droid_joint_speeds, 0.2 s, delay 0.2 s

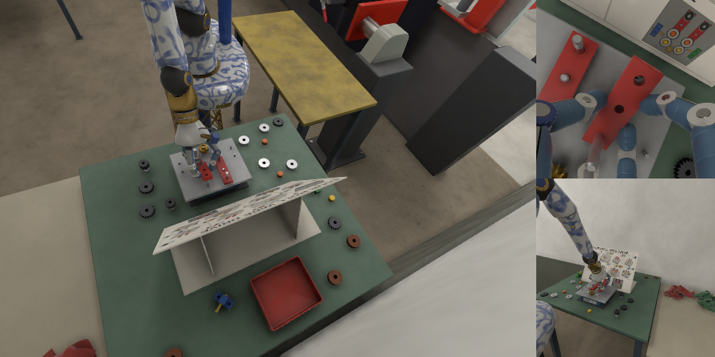R joints 44 23 26 130 25 1 43, 500 -128 88, 48 -1 -87, -1 -100 0, 30, tips 0 -27 146, 17 13 144, -17 12 145. Torso joints 575. Base. Camera 914 -191 725, -42 31 -85, 42 90 12

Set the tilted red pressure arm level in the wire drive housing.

[-0.94, -0.16, -0.99, -0.28, -0.15, 0.66, 0.31, 0.89, 0.000, 0.000, 0.000, 0.006, -0.007, 0.000, -0.006, -0.002, 0.001, 0.000, 0.000, 0.000, 0.00]
